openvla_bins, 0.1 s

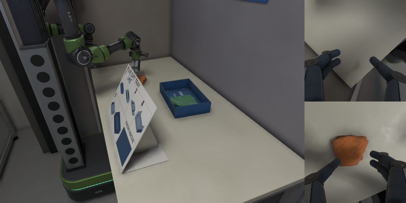R -101 -206 1339, 2 87 49, -15 48 -86, 66, tips 0 -42 146, 12 41 147, -12 41 147. L -384 -283 1440, 38 69 61, -58 69 -43, 66, tips 0 42 146, 12 -41 146, -12 -41 147. Base. Camera 625, -4 -85 -53

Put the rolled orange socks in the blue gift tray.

128 128 128 127 128 128 134 128 128 128 128 128 128 128 128 128 128 128 128 128 128 128 135 128 128 128 128 128 128 128 128 128 128 128 128
